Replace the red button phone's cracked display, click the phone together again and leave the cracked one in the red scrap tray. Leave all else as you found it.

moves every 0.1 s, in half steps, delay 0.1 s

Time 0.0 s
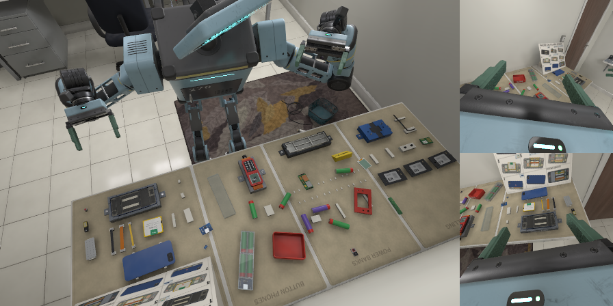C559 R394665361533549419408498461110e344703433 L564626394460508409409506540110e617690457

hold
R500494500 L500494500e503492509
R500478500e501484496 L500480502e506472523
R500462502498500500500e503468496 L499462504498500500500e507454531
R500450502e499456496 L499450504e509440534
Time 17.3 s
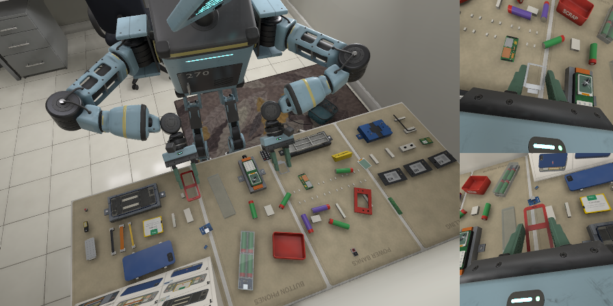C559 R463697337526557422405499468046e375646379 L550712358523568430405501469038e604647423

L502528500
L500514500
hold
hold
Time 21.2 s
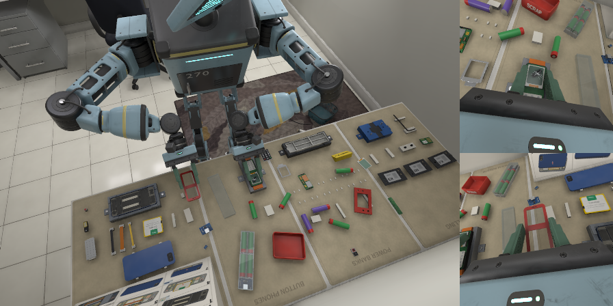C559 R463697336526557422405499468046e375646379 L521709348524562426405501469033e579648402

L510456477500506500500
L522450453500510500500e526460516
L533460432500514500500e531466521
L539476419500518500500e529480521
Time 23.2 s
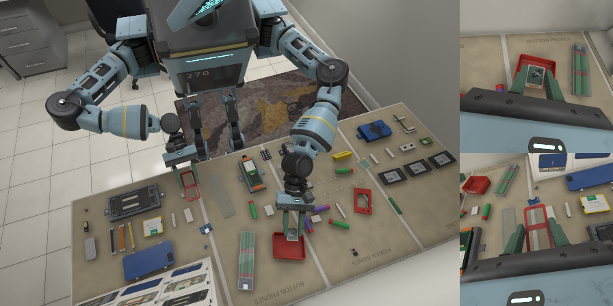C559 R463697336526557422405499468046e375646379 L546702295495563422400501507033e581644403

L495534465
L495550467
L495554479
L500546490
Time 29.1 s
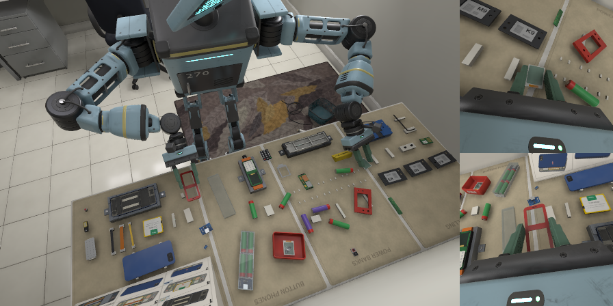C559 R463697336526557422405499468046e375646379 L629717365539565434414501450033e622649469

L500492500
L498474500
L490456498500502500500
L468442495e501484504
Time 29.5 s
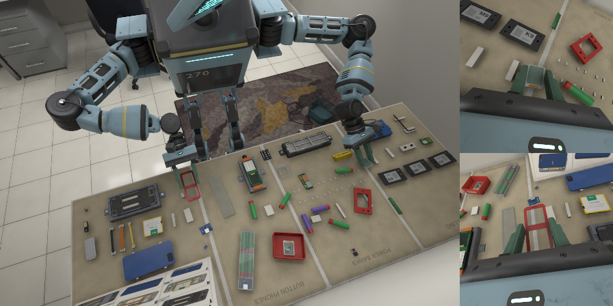C559 R463697336526557422405499468046e375646379 L628712364538565434413501450033e623648471

L444440493500504500500e500482498
L423452488500504500500e499486482
L409470486500504500500e496486461
L399484484500506500500
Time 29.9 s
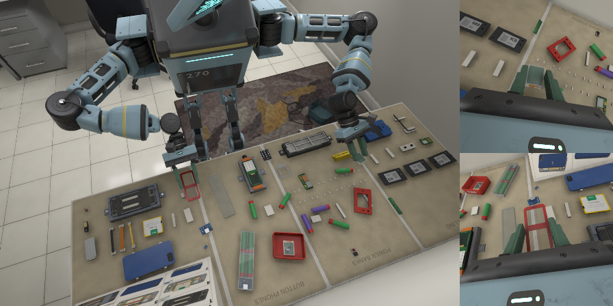C559 R463697337526557422405499468046e375646379 L612702362537565433412501453033e622644467

L397492484500506500500
L397498484502506500500
L397498484500506500500
L397500484500506500500e478486424
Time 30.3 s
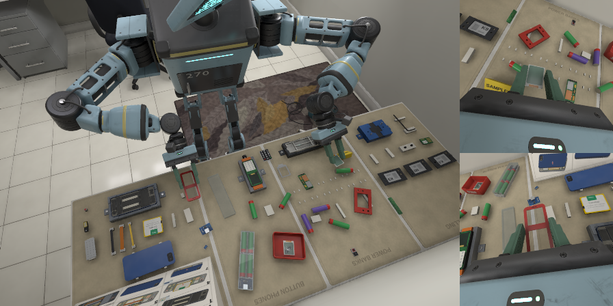C559 R463697336526557422405499468046e375646379 L592700359534565432410501456033e620643457

L397502484500506502500
L397500484500506500500
L397500486502506500500e460496419
L397500486502506500500e452492418
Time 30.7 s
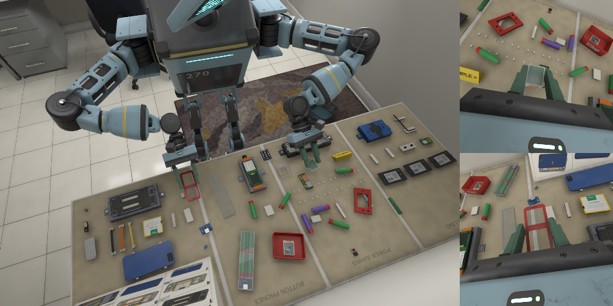C559 R463697336526557422405499468046e375646378 L567700355530565430408501461033e612641434

L397500484500506500500e444498418
L397502484500506500500e439500422
L397500484500506502500e436498427
L399500484500506500500e428504430
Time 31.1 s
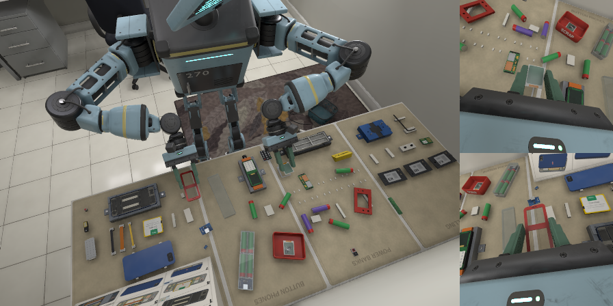C559 R463697336526557422405499468046e375646378 L544700352527565429406501465033e598641417

L401502487500506500500e425508436
L409512486500506500500e431512447
L423524488500506500500e440520458
L451528492e458520473
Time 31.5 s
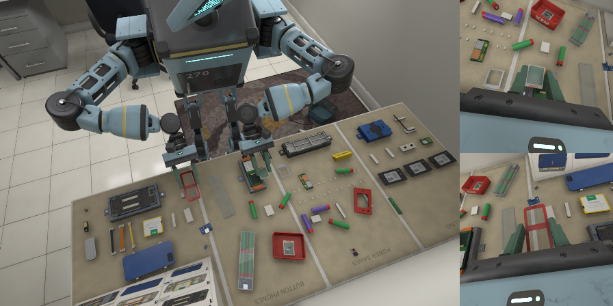C559 R463697336526557422405499468046e375645379 L524703348524565428405501469033e583644404

L478532499
L494518499
hold
hold
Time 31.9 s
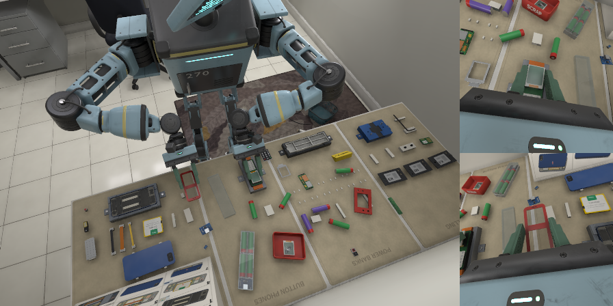C559 R463697336526557422405499468046e375646379 L521707348524565428405501469033e580646403

hold
L498506498495500503500
L499510496491500507500
L498510498
L500508500498500502500
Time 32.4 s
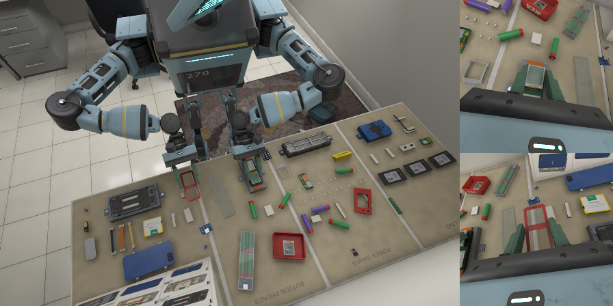C559 R463697336526557422405499468046e375646379 L521709348522563425405497469033e580649403

L500506500
L500504498
L500504500
L502504502
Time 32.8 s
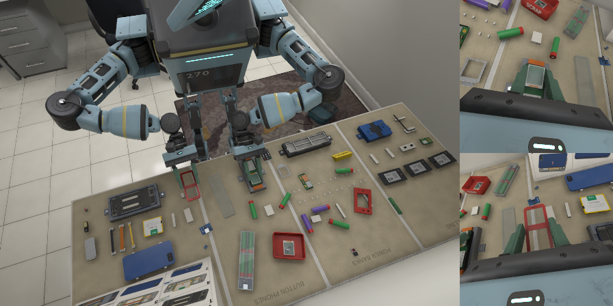C559 R463697337526557422405499468046e375646379 L521710348522562425405497469033e580649403

L502508502505500497500
L502510500509500493500
L501514496509500495500
L501516496
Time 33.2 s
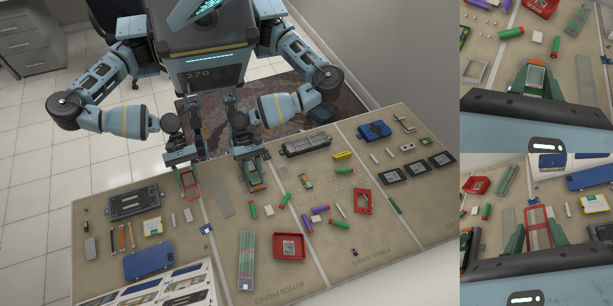C559 R463697337526557422405499468046e375646379 L521710348524563426405500469033e580649403

L503516494
hold
L503510496
L500504498
hold
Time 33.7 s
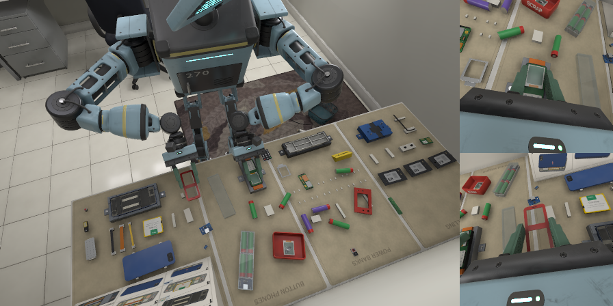C559 R463697337526557422405499468046e375646378 L521710348524564427405501469033e579649402

hold
hold
hold
L500500500
L500498500
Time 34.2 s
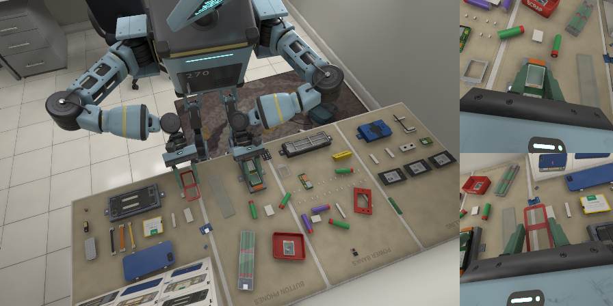C559 R463697337526557422405499468046e375646379 L521710348524565428405501469033e579649402

hold
hold
hold
L500496500500500500514
hold
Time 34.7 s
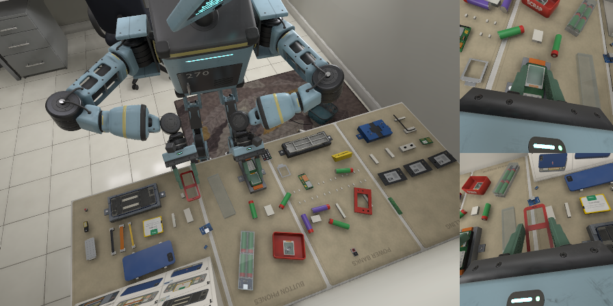C559 R463697336526557422405499468046e375646379 L521710348524565428405501469033e579649403

hold
hold
L504494503
L512478504e511480506
L531470511500500500505e528472516
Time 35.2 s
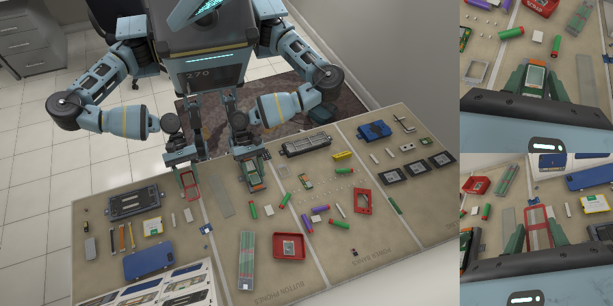C559 R463697336526557422405499468046e375646378 L522708348524565428405501469047e581647403

L555476521502500500500e555476535
L579486526e573484552
L590496530504500501500e581490565
L586512530e573498566
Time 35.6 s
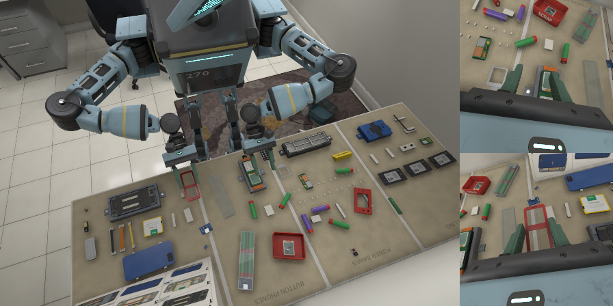C559 R463697336526557422405499468046e375646379 L535704353524566429405501469052e595643414

L575526526502500500500e559508560
L554534519502500500500e540514543
L529536509
L510526502
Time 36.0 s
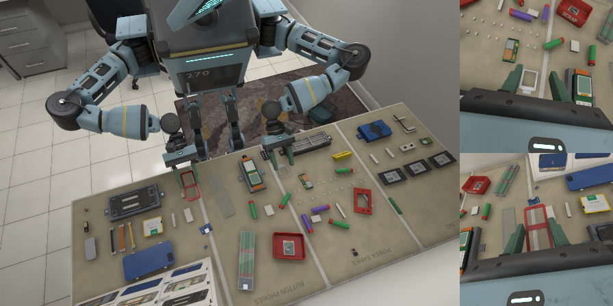C559 R463697337526557422405499468046e375646378 L550709358523567430405501470052e604645423

L500512500
hold
hold
hold
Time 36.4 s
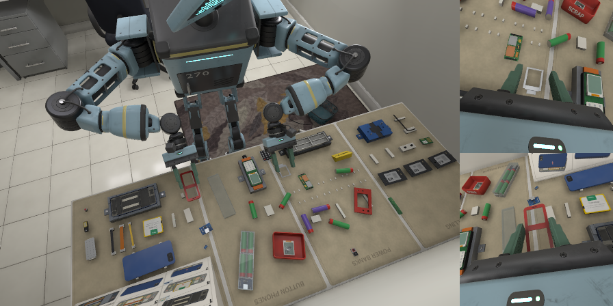C559 R463697336526557422405499468046e375646379 L550712358523567430405501469052e604646423

L500510500
L500520500
L500524500
L502520500
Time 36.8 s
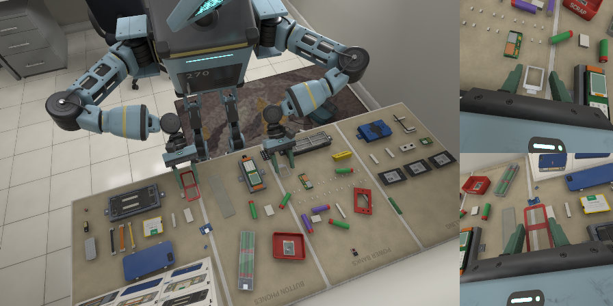C559 R463697336526557422405499468046e375646379 L550715358523567430405501469052e604649423

L502514500
L500508500
hold
hold
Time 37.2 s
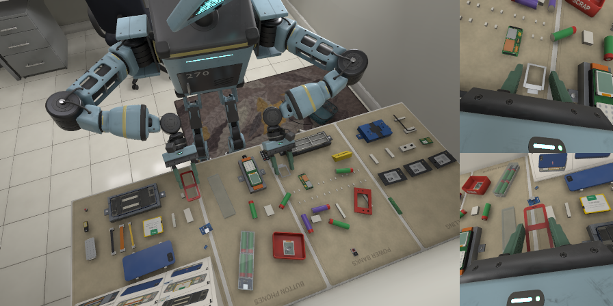C559 R463697336526557422405499468046e375646379 L550717358523567430405501469052e604650423

L500500500500500500460
L500500500500500500460
L500500500500500500460
L500500500500500500462
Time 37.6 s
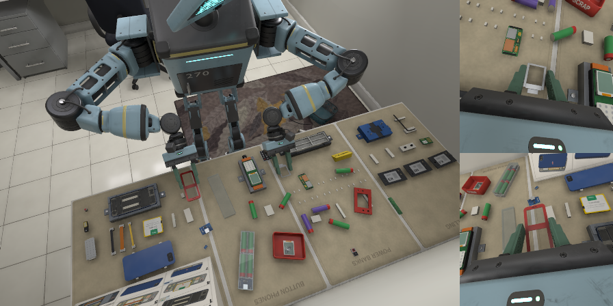C559 R463697336526557422405499468046e375646379 L550717358523567430405501469038e604650423

hold
L500496500
L500490500
L498474500e502476500
L492456499
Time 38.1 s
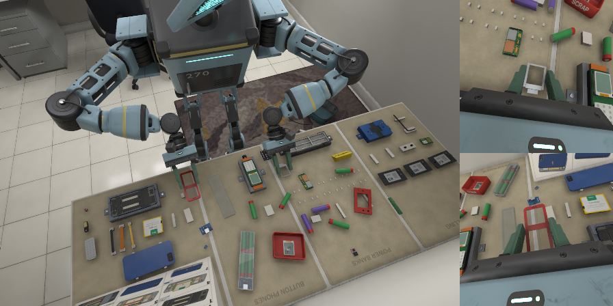C559 R463697336526557422405499468046e375646379 L550714358523567430405501470038e604648423

L471444491
L446442481
L421458472e441478440
L408480467e426492432
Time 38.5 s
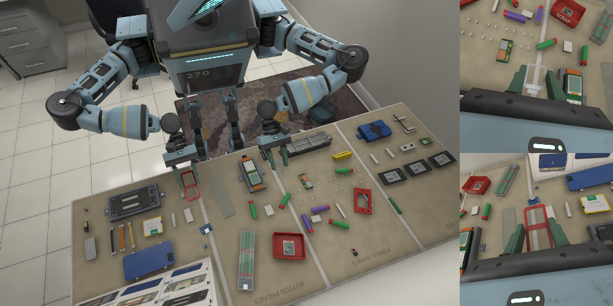C559 R463697337526557422405499468046e375646379 L542704355523567430405501469038e600643419

L408500467e419504435
L419512473e429510448
L448520482
L475524492
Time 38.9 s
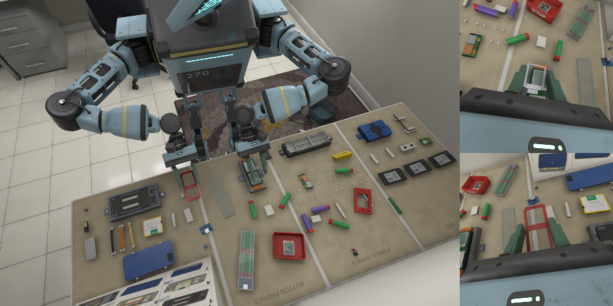C559 R463697336526557422405499468046e375646379 L522705348524567430405501469038e581644403

L492518497
hold
L500502500
hold
hold
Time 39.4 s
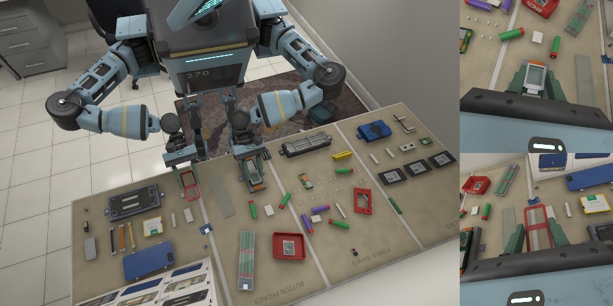C559 R463697336526557422405499468046e375646379 L521707348523567430405501469038e580646403

L500504500
L500508500
L500510500
L500508498
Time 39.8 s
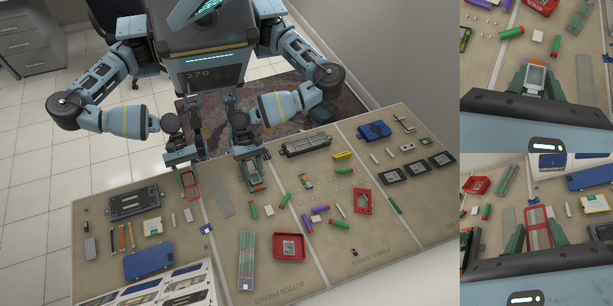C559 R463697336526557422405499468046e375646379 L521709348523567430405501469038e580646403

L500506500
L500506500502500500514
hold
hold
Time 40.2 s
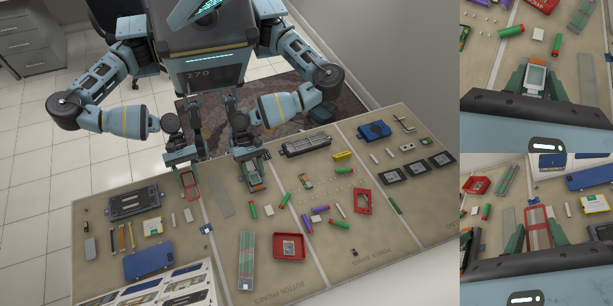C559 R463697336526557422405499468046e375646379 L521710348523568430405501469052e580647403

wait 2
L500492502
L500486502500500500477
L500488500
hold
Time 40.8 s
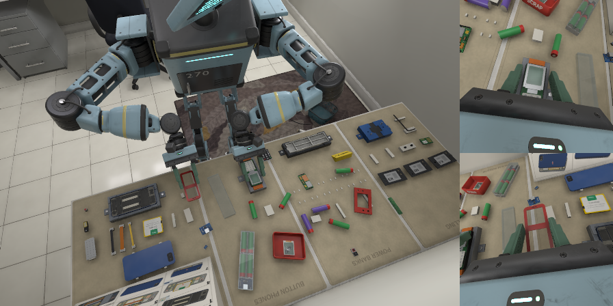C559 R463697336526557422405499468046e375646379 L521708348523568430405501470039e580646403

hold
hold
L500502500
L500504500
L500506500
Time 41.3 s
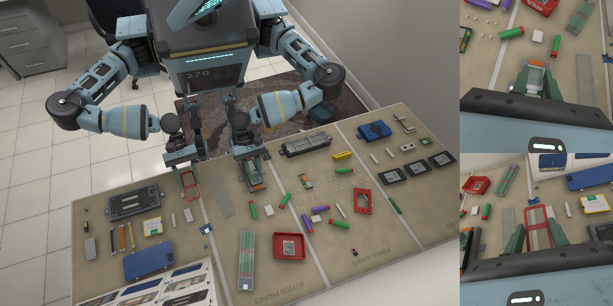C559 R463697336526557422405499468046e375646379 L521708348523568430405501469029e580647403

L500506500
hold
hold
hold
hold
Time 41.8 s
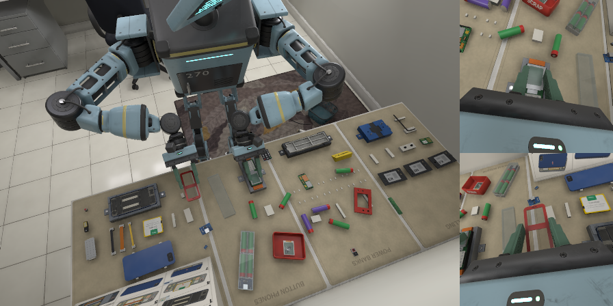C559 R463697336526557422405499468046e375646379 L521709348523568430405501469029e580647403

L500510500
L502516498
L502522498
L502528498502500500500e496508497
L502528500
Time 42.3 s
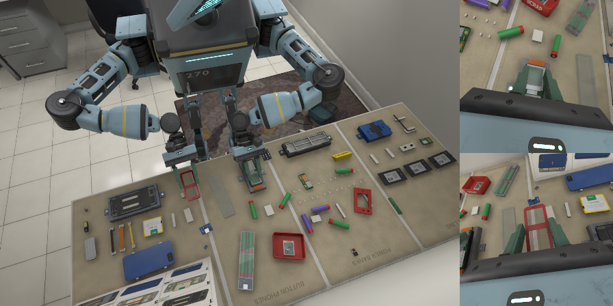C559 R463697337526557422405499468046e375646379 L521709347523566429405501469029e579647402

L504530501
L504532501
L504530503
L503522505
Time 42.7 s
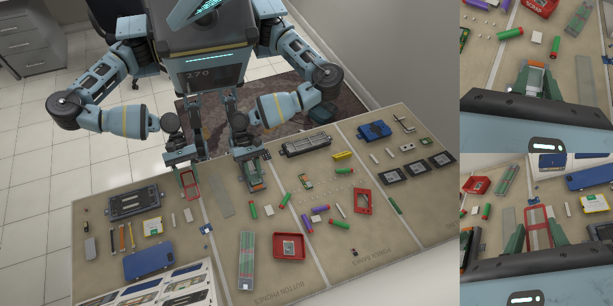C559 R463697337526557422405499468046e375646378 L521709347524565428405501469029e579647402

L503514505
L502508502
L502504502
hold
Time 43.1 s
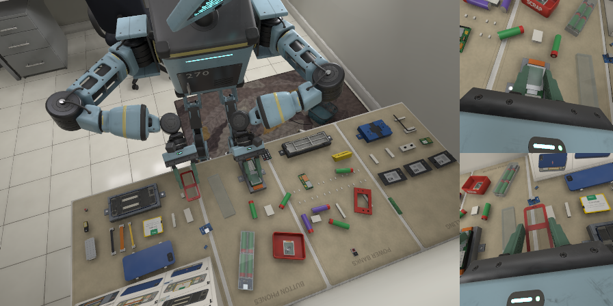C559 R463697337526557422405499468046e375646378 L521709348523567429405501469029e580647403

hold
hold
L505488507
L509472518500500500521
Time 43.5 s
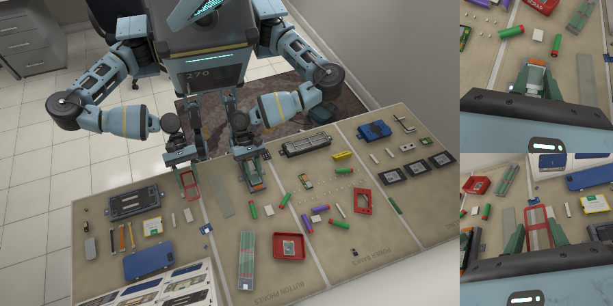C559 R463697336526557422405499468046e375646379 L521708349523568430405501469029e580647403

L520468542496500499500
L530480567494500499500e537488524
L540492581492500497500e538492526
L541502585490500496500e538502526
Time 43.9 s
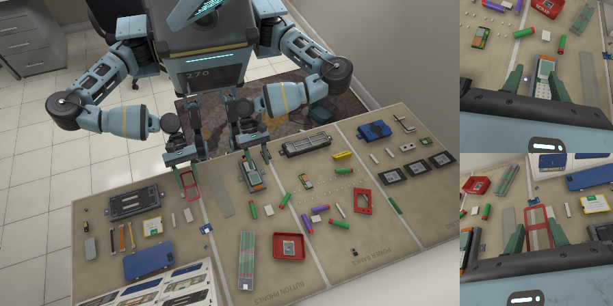C559 R463697336526557422405499468046e375646379 L528703362524564427405501470050e588644408

L537518577492500497500
L529528561494500497500
L520534542496500499500
L510532524
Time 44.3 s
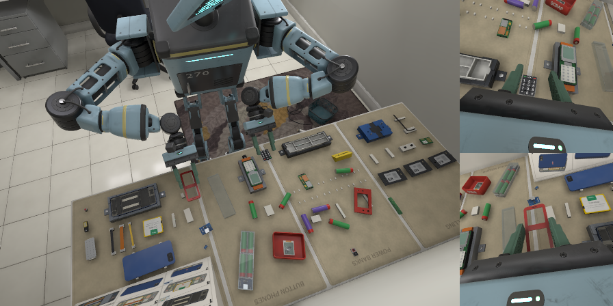C559 R463697336526557422405499468046e375646379 L534709376524560424405501470050e593649412

L504520511
hold
hold
L500512500
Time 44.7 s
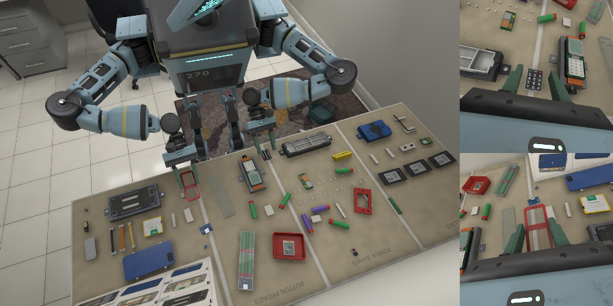C559 R463697336526557422405499468046e375646379 L535711377524560424405501470050e593651412

L498522500e491510495
L498524500e491510495
L500518500
L500510500
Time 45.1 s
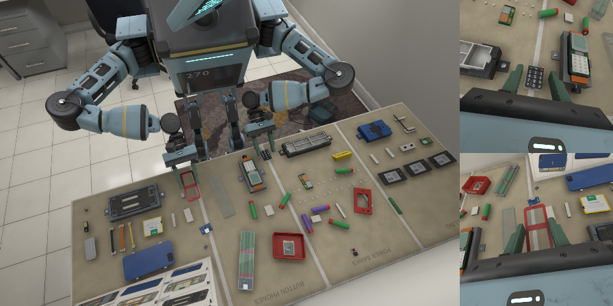C559 R463697336526557422405499468046e375646379 L534715377524560424405501470050e592653412

L500506500
hold
L500502500
L500500500500500500480
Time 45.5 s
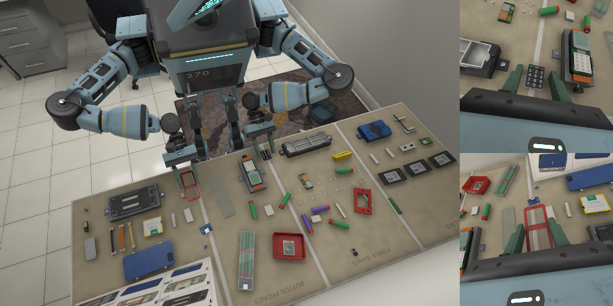C559 R463697336526557422405499468046e375646379 L534716377524560424405501470050e592654412

hold
hold
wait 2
L500498500500500500495
L500492498
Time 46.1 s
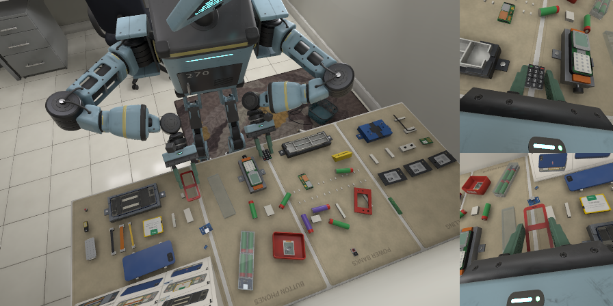C559 R463697336526557422405499468046e375646379 L534716377524560424405501470033e592654412

L497482491
L493470483
L484454473
L473446467e476464482
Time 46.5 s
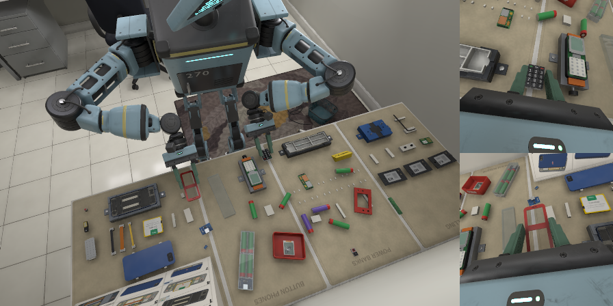C559 R463697336526557422405499468046e375646379 L533711374524560424405501470033e592650411

L453454462e456470469
L440472458e441480460
L442494459e435480462
L454510460500500500500e442486469
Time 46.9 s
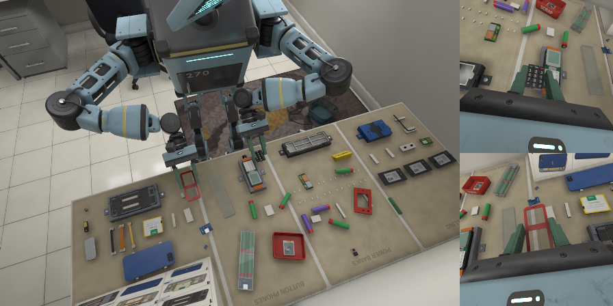C559 R463697336526557422405499468046e375646379 L524703367525560424405501470033e584645405

L472518473e463496480
L486522488500500500500e481510489
L495512495
hold
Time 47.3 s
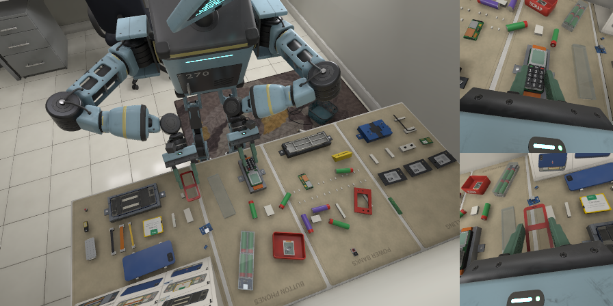C559 R463697336526557422405499468046e375646378 L517707361525560424405501469033e575644400

hold
hold
L500506500497500506500
L500508500496500512500
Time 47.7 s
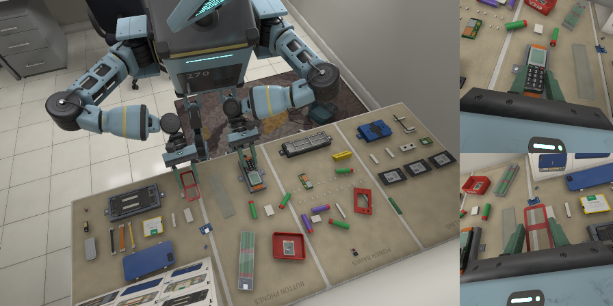C559 R463697336526557422405499468046e375646378 L517707361525560424405500470033e575645400

L500508500
L500504498499500504500
L502504498
L504502501500500498500
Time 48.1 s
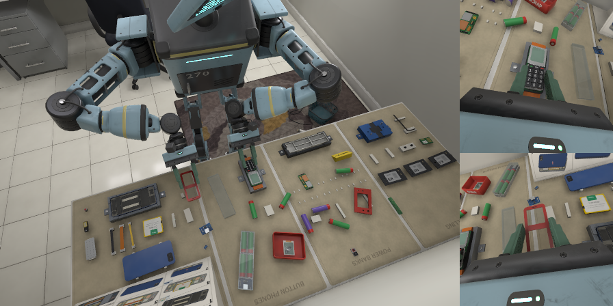C559 R463697336526557422405499468046e375646378 L517708360521560423405495470033e577646401

L502502502501500492500
L500502500504500488500
L500502502
L498502502
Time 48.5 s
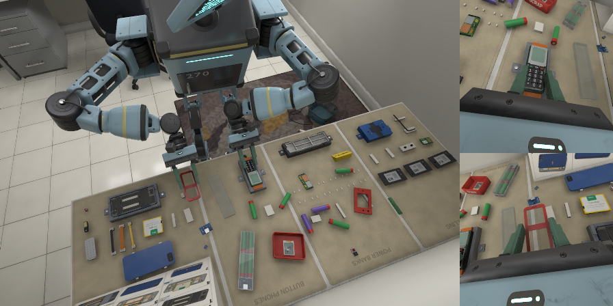C559 R463697336526557422405499468046e375646378 L517709361525560424405501470033e575646400

hold
hold
hold
L500502500500500500514
hold
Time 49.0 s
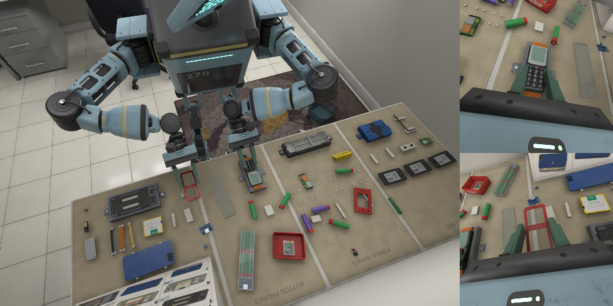C559 R463697336526557422405499468046e375646378 L517709361525560424405501470033e575646400

hold
hold
L502490500500500500503
L506472499
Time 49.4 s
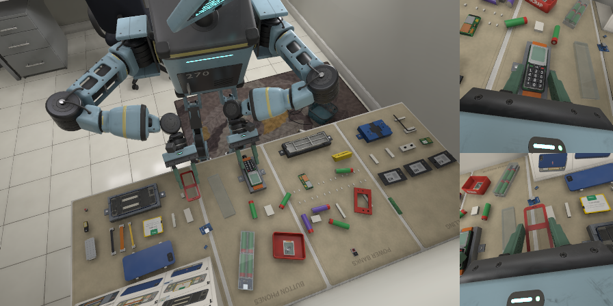C559 R463697336526557422405499468046e375646378 L517709361525560424405501470050e575646400

L525460498
L553456496e556460533
R512500504 L578464490e572458548
R531500511 L592480482498502498500e582472559
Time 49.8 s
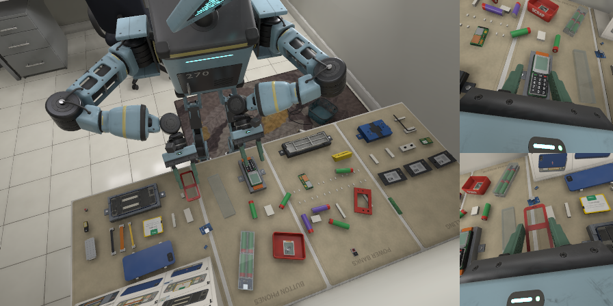C559 R463697336526557422405499468046e376646378 L525700360525560424405501470050e586638407

R552502516 L598494481e583488568
R574500522 L602496482e581492575
R587502528 L603500490e574500580
R593498529500502500500 L602498496498500500500e566500583
